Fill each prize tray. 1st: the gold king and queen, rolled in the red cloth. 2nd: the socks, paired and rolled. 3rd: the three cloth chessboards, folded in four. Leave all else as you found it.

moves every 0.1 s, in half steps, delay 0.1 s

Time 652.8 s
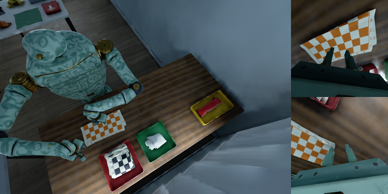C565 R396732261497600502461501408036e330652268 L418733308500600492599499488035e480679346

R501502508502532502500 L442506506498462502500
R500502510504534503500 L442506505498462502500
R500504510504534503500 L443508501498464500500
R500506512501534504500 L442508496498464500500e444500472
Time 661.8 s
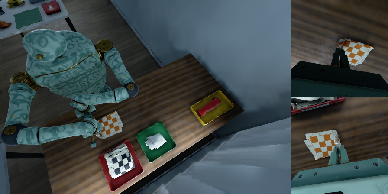C565 R419719288484599504414488450009e358646273 L406720313494599487586512550005e477669341

R530508517495500503500 L532510517501500506500
R530512517495500503500 L532512517499502506500
R528516517497500504500 L530516517499502506500
R528518515497500504500 L528518517499500506500
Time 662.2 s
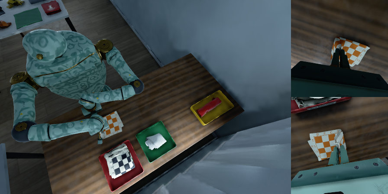C565 R426722292481598501415484450009e368648277 L414723317489599487586516549005e487674350

R528518515497500504500 L528518517499500504500e528530539
R528516517497500504500 L530516517499500504500
R526516516497500504500 L529518519501500506500
R526520516497500504500 L528520517499500506500
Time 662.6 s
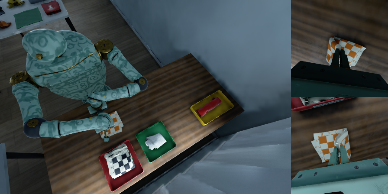C565 R432725295478597499415480451009e376651282 L420727320485598487585520549005e493680359

R526522516497500504500 L526522516499500506500
R526522515495500503500 L526524516497500504500
R526524515 L526524516497500504500
R526526516497498504500 L526524516497500504500
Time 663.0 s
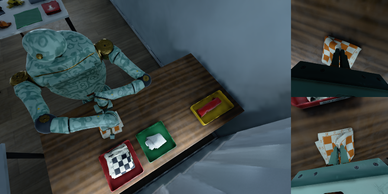C565 R438731298475597497416477452009e384655288 L426732324482597485584523549005e498685368

R526526515497498504500 L526526516497500504500
R524528514497500504500 L526528516497500504500
R522530514 L524530514
R522532514498500502500 L522534514500500502500
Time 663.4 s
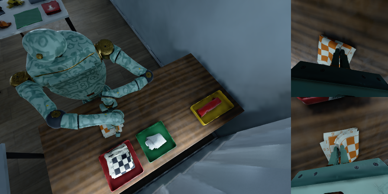C565 R443736301472596496417474452009e389659294 L431737327479596484584526548004e501688376

R520530512 L520532514500500502500
R513518508 L513518508
L504506503
hold
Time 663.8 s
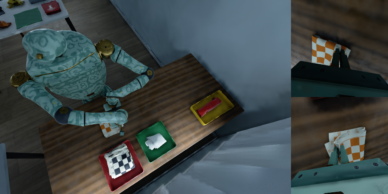C565 R446741303471596495417473452009e394664300 L434743329478596484583527548004e502691383

hold
hold
R505514505501500496500 L504512503500500498500
R509526508501500492500 L508526503503500494500
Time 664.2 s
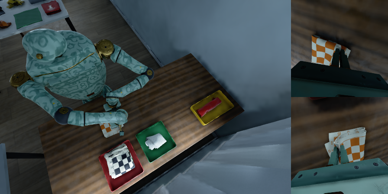C565 R447742303473596495416474452009e394665300 L434744329479596484584526548004e502691383

R507520507 L508520503
hold
R500500502
hold
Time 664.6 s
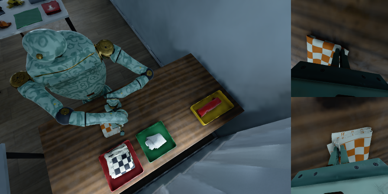C565 R448745304475597496416476452009e394667300 L435747329481597485584524549005e502692383

hold
hold
R503500505501498496509 L504500503503500496510
R505500507501498492500 L508502503505500495500
R503500505 L506500503
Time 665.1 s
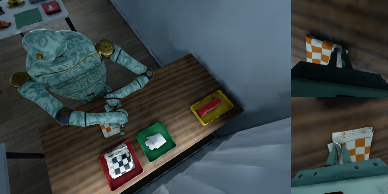C565 R448745305477597496416478451018e394667300 L436747329482597486584522549015e502692383

hold
hold
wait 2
L500500500
hold
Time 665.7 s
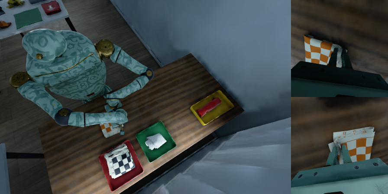C565 R448746305478598496416479451018e393667299 L437747330483598487584521549015e502691383

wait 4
R498500500
hold
hold
hold
R506500503503500496513 L504498503503500496511
R509500506503500494500 L507498505503500492500
R507498505503500494500 L505500505503500494500
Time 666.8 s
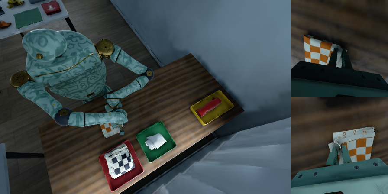C565 R449746305480598497415481450031e393667298 L437747330485598488585519549025e502691382

L502500502
hold
hold
hold
hold
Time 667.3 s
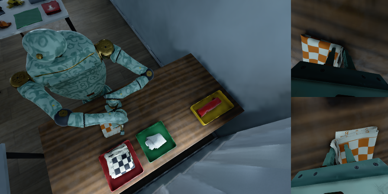C565 R450746306481598498415483450031e392667298 L438747330486598489585517549026e502691381

R505500505500500498514 L504498503503500496512
R509500508503500494500 L509498506503500494500
R507498505 L507500505
L501500504500500498500
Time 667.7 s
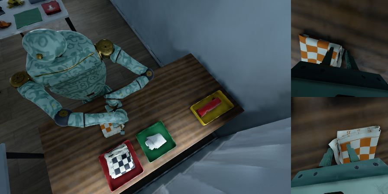C565 R451746307484599499415485450045e392667298 L439747331489599490586515550038e502690381

hold
hold
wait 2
R502500502503500496512 L499500496503500496506
R505500505503500492500 L497500491505500495500
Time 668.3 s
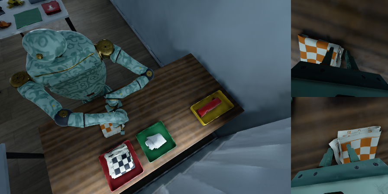C565 R451746307484599500415486450045e392667298 L439747331490599491586514550038e502690380

R503500505 L497498491503500494500
hold
R500498502
hold
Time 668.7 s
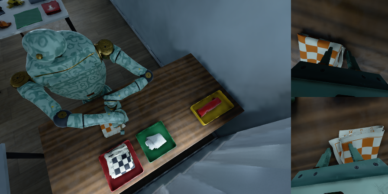C565 R452746307487599501414489450057e391668297 L439747330493599492586510550044e501689377

L500500502
hold
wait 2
R498500500502502498500 L500500498500500498500
R498502500503500496500 L501502496503500496500
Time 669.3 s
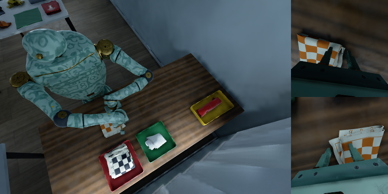C565 R452746307487599501414489450057e391668297 L439747330493599492586510550044e501689377

R500508500503500496500 L498508498
R500512502503500496500 L498512500502500498500
R500508502 L500508500500500498500
hold
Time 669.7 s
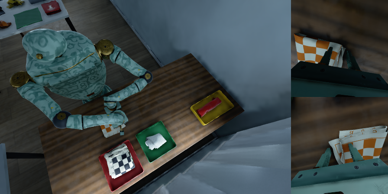C565 R452748307490599503414493450057e390669295 L439749329495600494586507550044e500690376

hold
hold
R500506502 L498504502
R500510502500500498500 L498510502
R500512500 L500512500
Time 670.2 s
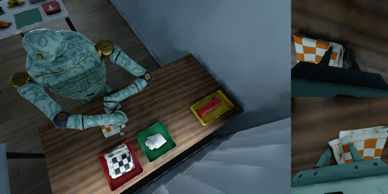C565 R452749308490599503414493450057e390670296 L439750329495600494586507550044e500690376

R500510500 L500510500
L500508500
L500508500500500502500
hold
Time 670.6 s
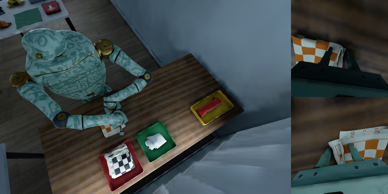C565 R452749308491600503414494450057e389670295 L439750329495600494586507550044e499691376

hold
R494508497500500502487 L496508497500500502492
R489508494499500504500 L494508497497500504500
R489506494 L493508495
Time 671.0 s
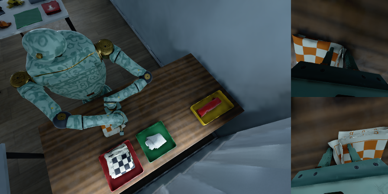C565 R452749307491600503414494450045e389670295 L439750329495600494586507550036e499691376

R493506495500500502497
hold
R494506497
hold
hold
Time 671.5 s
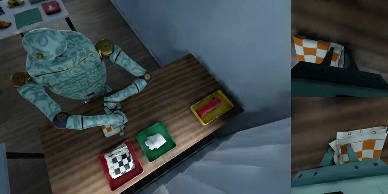C565 R451749307490599503414493450041e389670295 L439750329495600494586507550037e499691376

R491506494499502504490 L491508494497500504490
R487506492 L489508492497500506490
R491508494499500504500
hold
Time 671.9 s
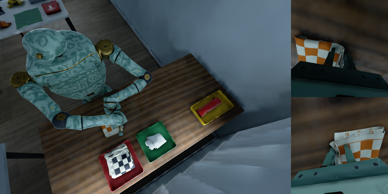C565 R450749306488599502414491450031e389670295 L438750329494600494586508550028e499691375

hold
hold
R500500498500500500500 L500500498500500500500
hold
hold
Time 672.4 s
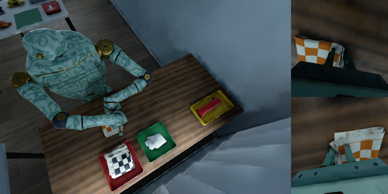C565 R450749306488599502414491450031e389670295 L438750329494600495586508550027e499691375

hold
hold
R490506496499500504489 L494504497497500504493
R487508496497500508500 L489506494493500507500
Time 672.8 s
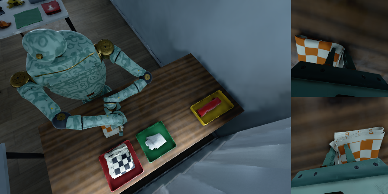C565 R450749306488599502414490450031e389670295 L438750329493600494586509550027e499691376

R490508496 L489508494495500507491
hold
hold
hold
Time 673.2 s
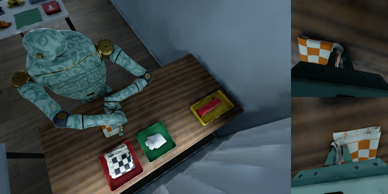C565 R449749306485599500414487450022e390669295 L437750328491599492586512550019e499692377

hold
hold
R490508496499500504490 L491508494497500506490
R487508494499500508490 L487508492495500507490
R489508494499500506494 L485508491495498505490
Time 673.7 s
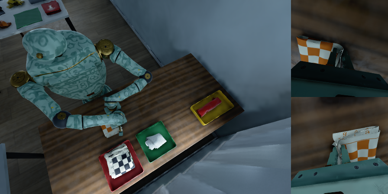C565 R448749305484599500414485450012e390669295 L436750328489599491586514549010e499692377

R494508497500500502494 L494508497497498504495
L496508497500500502495
hold
hold
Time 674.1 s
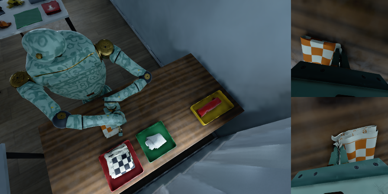C565 R447749305483598499414485450007e390669295 L435750327488599489585516550004e499693377

hold
L500510502502500500490
R500506498 L499506504
R500500498500500498500 L499500504502500498500
R500492498503500496500 L500492502505500497500
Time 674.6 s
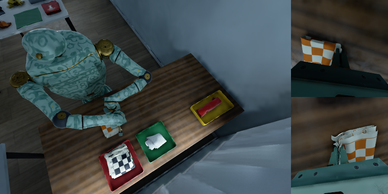C565 R447749305483598500415485450007e390669295 L435750327488599489585516550004e499693377

R498484498503500494490 L500484502505500495500
R498476498501500494500 L500476502503500494500
R500470500501500494500 L499470504503500496500
R502466500503500496500 L500466502503500496500
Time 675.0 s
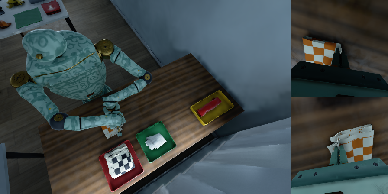C565 R447745305486599501414488450005e387666292 L436746327491599491586512550003e499689374

R500464500503500496500 L500466500503500496500
R500472500 L498472502503500496500
R500486500 L498486502
hold
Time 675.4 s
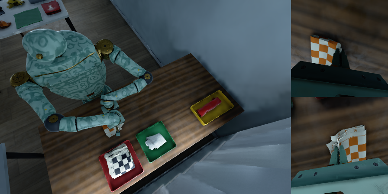C565 R447739305488599502414491450005e386662290 L436740327494600493586509550003e500685371

hold
hold
R498510500 L502508502
R496522499 L504516503
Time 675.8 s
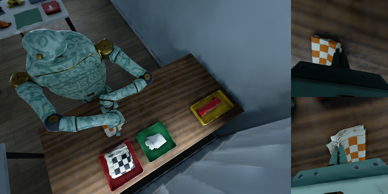C565 R447739305488599502414491450005e386662290 L436740327494600493586509550003e499685370

R498528500 L503520505
R498526500500500502500 L502516502
R500520502497500504500 L502510502
R500516500497500504500 L502506502
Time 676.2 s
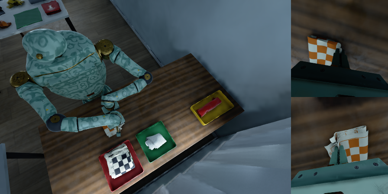C565 R447744305487599503414490450005e386666291 L436744328494600493586509550003e499687372

R500508500498500502500
hold
hold
R504502501502500502512
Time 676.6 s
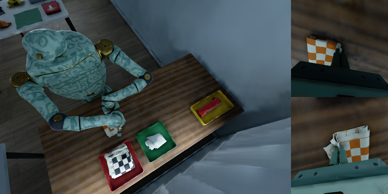C565 R447746305486599501414488450005e387667292 L437744328494600493586509550003e499687373

R508500503504500503500
hold
R501498504
hold
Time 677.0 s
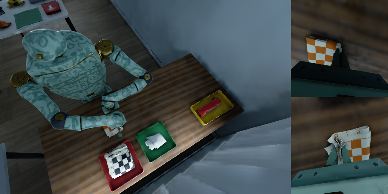C565 R448746305484599503414488450017e389667294 L437744328494600493586509550003e499687373

hold
hold
hold
R506498503502502498514
R509498506
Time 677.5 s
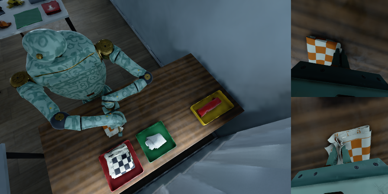C565 R448746305485599503414488450021e389667294 L437744328494600493586509550003e499687373

R507498505500500498500
hold
hold
hold
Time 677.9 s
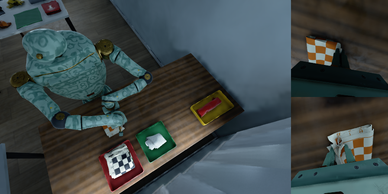C565 R449746306486599504414490450031e389667294 L437744328494600493586509550003e499687373

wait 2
R505498507502500498514
R509498510503500496500
R507498507
hold
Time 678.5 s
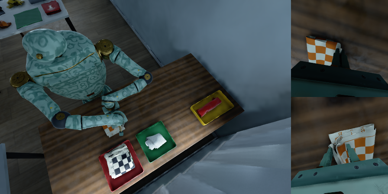C565 R451745307487599505414491450045e390668295 L437744328494600493586509550003e499687373

hold
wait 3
R500500510500500500513
R503500517500500498500
hold
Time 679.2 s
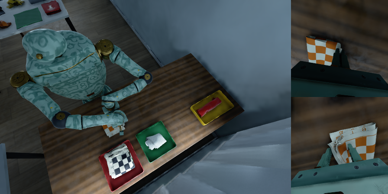C565 R451746308487599505414492450058e390668295 L437744328494600493586509550003e499687373

R501498504
hold
hold
hold
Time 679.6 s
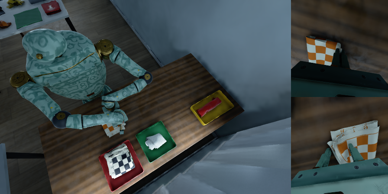C565 R451745309488599505414492450058e390668295 L437744328494600493586509550003e499687373

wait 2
R503500505502500500500
R507500507504500503500
R505508505
R500516502
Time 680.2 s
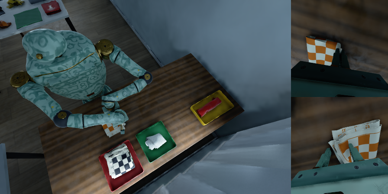C565 R452746310487599507414492450058e391668297 L437744328494600493586509550003e499687373

R498518502
R498516502
R500512500
R500510500
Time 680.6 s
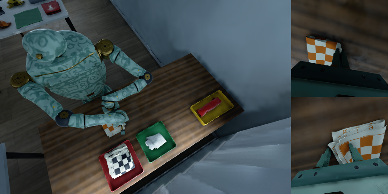C565 R452749310487599507414492450057e391671298 L437744328494600493586509550003e499687373

hold
hold
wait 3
R494510497497500504490
R491510494
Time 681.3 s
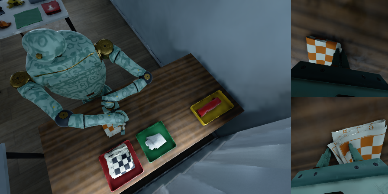C565 R452749310488599507414493450057e391671297 L436744328494600493586509550003e499687373

R491510494
hold
hold
hold
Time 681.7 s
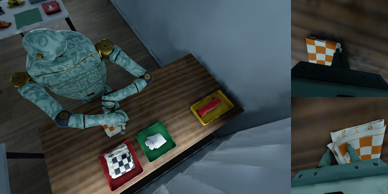C565 R452749310488599507414493450048e391671297 L437744328494600493586509550003e499687373

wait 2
R485508491497502508490
R482508489496502510490
R483508491497500508490
hold
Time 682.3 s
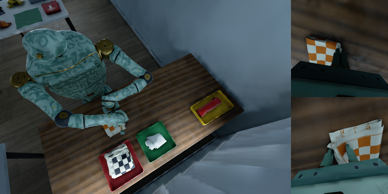C565 R451749310487599507414492450040e391671297 L437744328494600493586509550003e499687373

hold
R491508494497502506500
hold
hold
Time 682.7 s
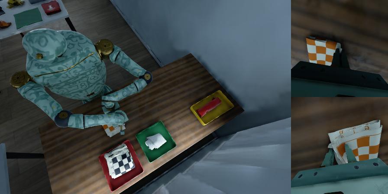C565 R451749310486599506414491450035e391670297 L437744328494600493586509550003e499687373

R500500500500500500500
hold
R498500500
hold
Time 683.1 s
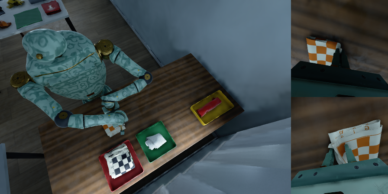C565 R451749309486599506414491450033e391670297 L436744328494600493586509550003e499687373

hold
R491504494497500506490
R484506489494500511500
R485506491494500509500
